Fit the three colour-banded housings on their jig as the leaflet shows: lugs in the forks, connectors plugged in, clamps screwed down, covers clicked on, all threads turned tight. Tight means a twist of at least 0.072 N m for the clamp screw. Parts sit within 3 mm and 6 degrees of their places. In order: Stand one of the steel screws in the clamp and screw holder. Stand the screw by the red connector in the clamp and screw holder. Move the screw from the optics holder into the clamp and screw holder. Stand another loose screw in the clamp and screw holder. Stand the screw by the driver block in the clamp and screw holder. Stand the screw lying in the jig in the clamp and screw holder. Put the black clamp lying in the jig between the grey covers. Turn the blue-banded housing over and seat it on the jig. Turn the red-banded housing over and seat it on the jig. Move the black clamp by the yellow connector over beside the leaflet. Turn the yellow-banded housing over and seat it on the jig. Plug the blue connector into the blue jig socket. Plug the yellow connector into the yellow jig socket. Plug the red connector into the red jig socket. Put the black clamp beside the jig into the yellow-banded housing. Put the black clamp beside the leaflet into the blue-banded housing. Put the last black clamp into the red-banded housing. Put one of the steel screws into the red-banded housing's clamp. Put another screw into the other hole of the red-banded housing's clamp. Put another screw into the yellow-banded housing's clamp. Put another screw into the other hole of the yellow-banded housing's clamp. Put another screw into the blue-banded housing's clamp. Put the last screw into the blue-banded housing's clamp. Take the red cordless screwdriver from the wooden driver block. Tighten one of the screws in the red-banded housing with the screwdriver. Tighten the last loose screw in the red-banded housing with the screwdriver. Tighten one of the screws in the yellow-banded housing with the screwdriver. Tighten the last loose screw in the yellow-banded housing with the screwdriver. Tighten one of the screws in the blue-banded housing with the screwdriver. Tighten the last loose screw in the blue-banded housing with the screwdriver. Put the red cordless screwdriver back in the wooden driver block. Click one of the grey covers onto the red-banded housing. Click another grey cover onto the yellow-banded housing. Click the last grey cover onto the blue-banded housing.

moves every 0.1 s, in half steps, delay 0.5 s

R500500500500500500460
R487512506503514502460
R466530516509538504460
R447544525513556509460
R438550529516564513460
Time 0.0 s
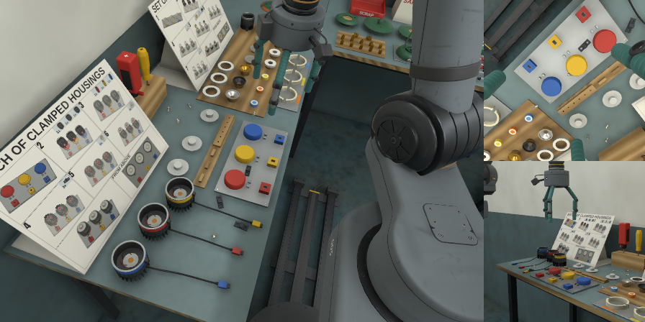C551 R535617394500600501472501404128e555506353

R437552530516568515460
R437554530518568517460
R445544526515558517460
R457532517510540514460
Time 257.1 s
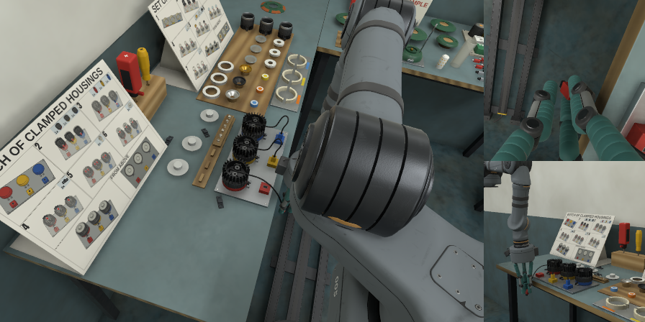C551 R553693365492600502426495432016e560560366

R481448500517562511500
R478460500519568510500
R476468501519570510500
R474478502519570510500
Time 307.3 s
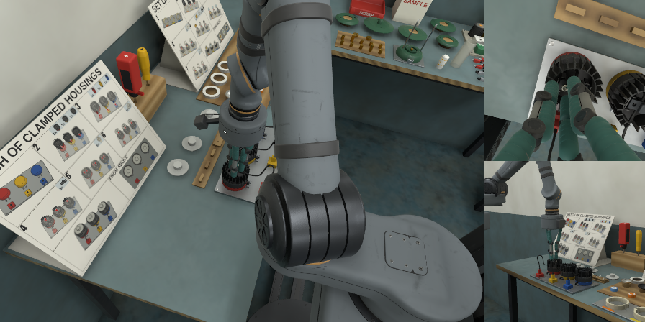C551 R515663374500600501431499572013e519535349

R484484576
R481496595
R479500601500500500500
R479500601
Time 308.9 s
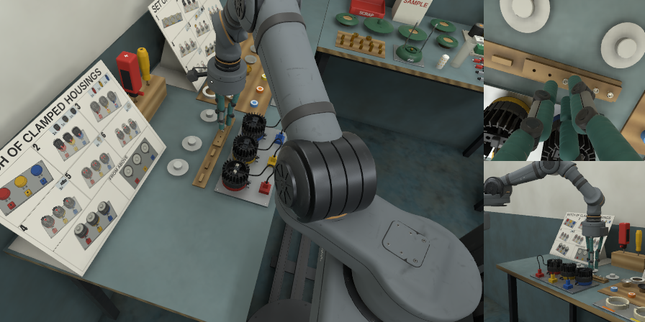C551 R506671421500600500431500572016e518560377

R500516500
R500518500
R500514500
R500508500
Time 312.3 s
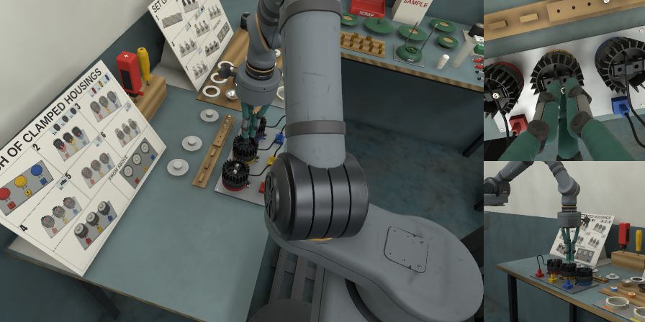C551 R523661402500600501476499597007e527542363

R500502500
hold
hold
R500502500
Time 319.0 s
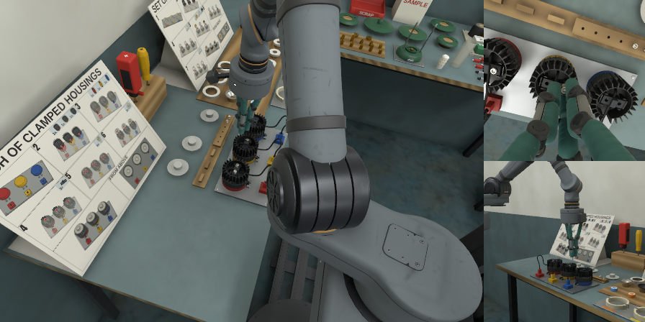C551 R521656399499600502431498572007e526537360

hold
R500502500e498506496
R500504500
hold
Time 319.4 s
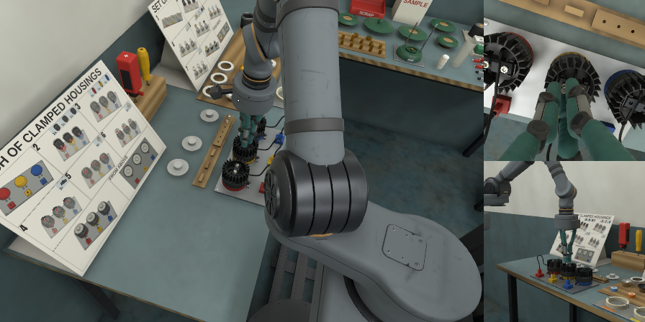C551 R522661397500600501431499572007e526540362

hold
hold
R500502500
hold
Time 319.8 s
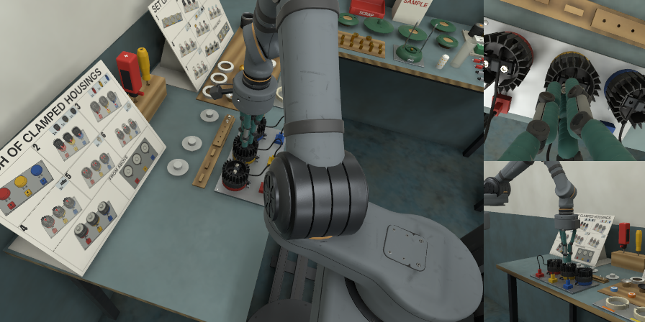C551 R522662397500600501431499572007e526540361

R500502500
R500502500
R500502500
R500504500
R500504500
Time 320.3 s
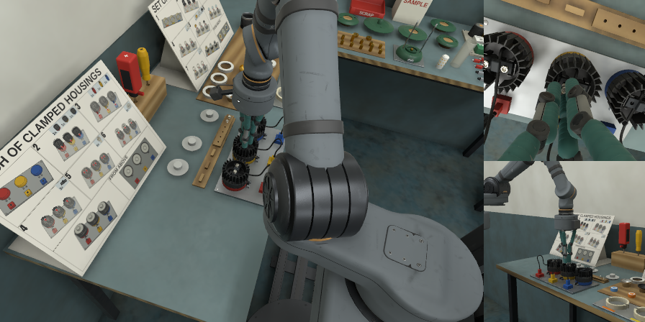C551 R522662397500600501431499572007e525540361

hold
R500502500
hold
hold
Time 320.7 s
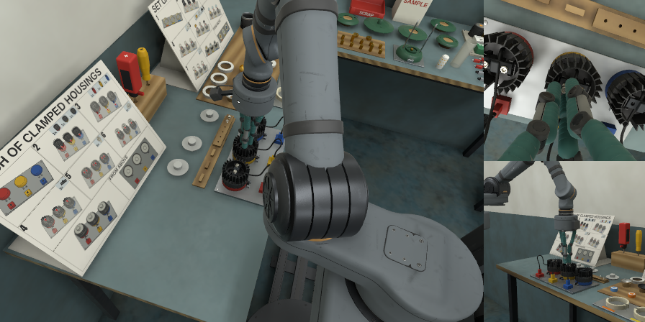C551 R522662397500600501431499572007e525541362

hold
R500500500500500500506
hold
hold
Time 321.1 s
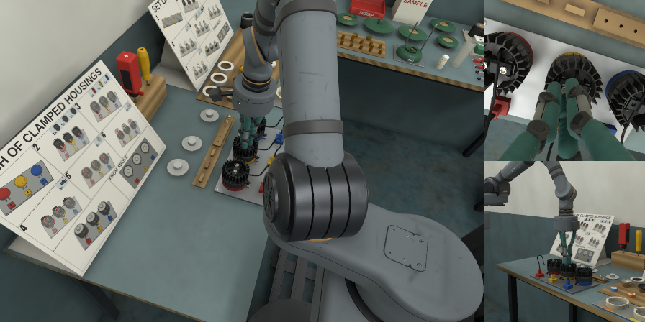C551 R522663397500600501431499572007e525541362

hold
R500488500
R500468500
R493458517
R483466544498500499503
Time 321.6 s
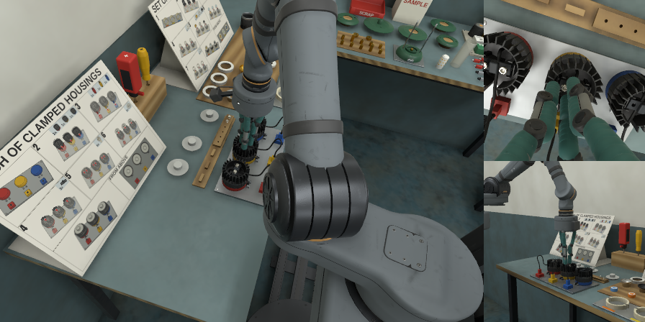C551 R522663397500600501431499572013e525541362

R473482573
R467496591
R465504597
R463512596
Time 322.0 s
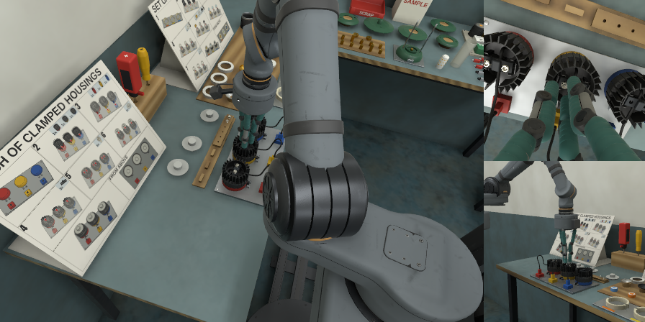C551 R522658397500600501431499572013e526538360

R468532585
R475560567
R483570544
R491564521
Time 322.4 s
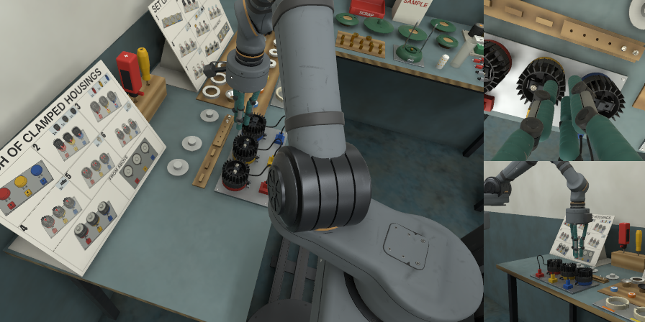C551 R516655414501600500431501572016e523546370

R497544508
R499520502
R499504502503500502500
R500500500
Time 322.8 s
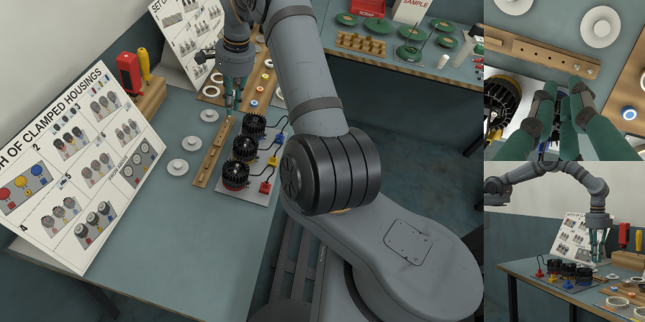C551 R510664430501600499431502572016e521563381

hold
hold
R500510500
R502518501
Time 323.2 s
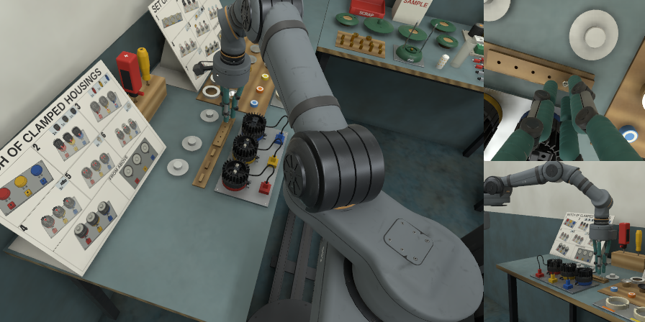C551 R509671432500600500431500572016e521567382

R501518503
R501514503
R500508500
R500504500500500500491
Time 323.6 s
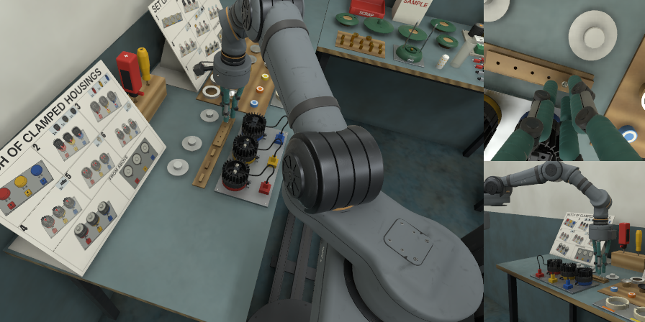C551 R509671432500600501431499572016e521567382

hold
R500504500
hold
hold
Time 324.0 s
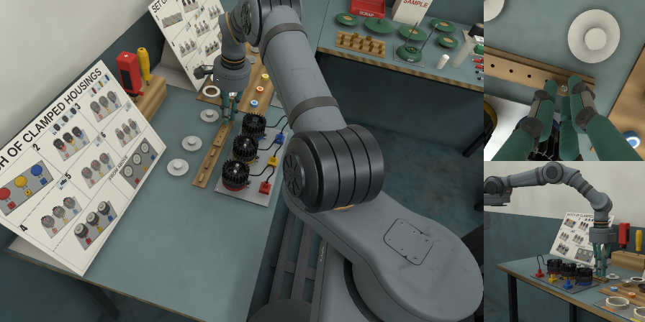C551 R509675432500600501431499572016e521569383

R500502500500500500497
hold
hold
hold
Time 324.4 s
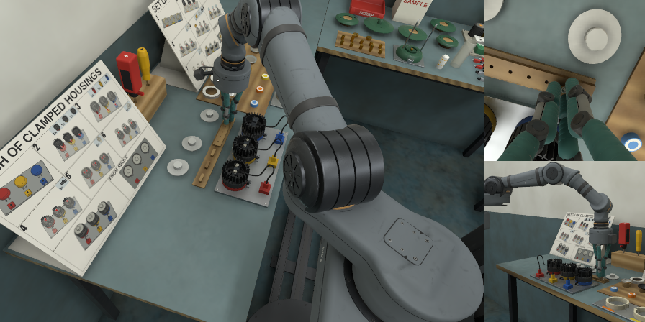C551 R509675432500600501431499572008e521570383

hold
hold
hold
R500488500
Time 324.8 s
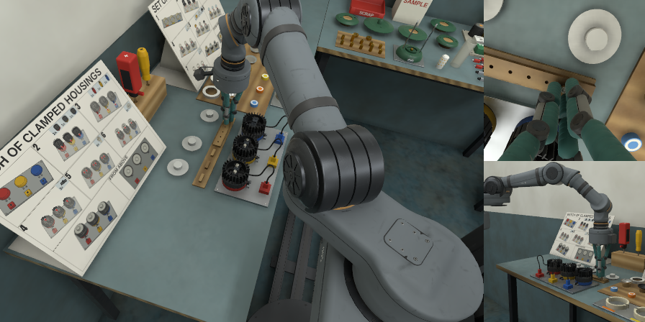C551 R509675432500600501431499572007e521570383

R500474500
R500458500500504500500
R501448498500512500500
R506430499500524500500
R518420495498534499500
R548440486497540501500
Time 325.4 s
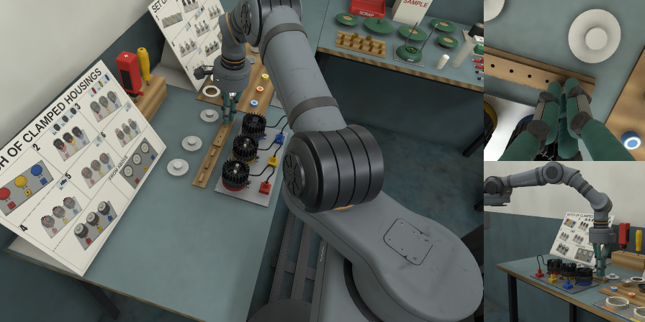C551 R509673432500600501431499572007e522567383

R576470478499542502500
R589496475500540500500
R579510475498536499500
R549528484498524499500
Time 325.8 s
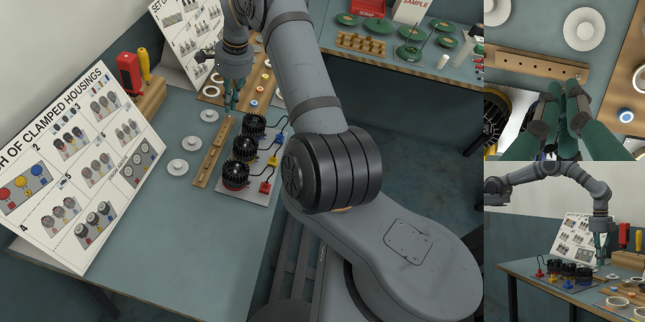C551 R511658431500600501444499583007e523557379

R518538495498514499500
R500530500
hold
hold
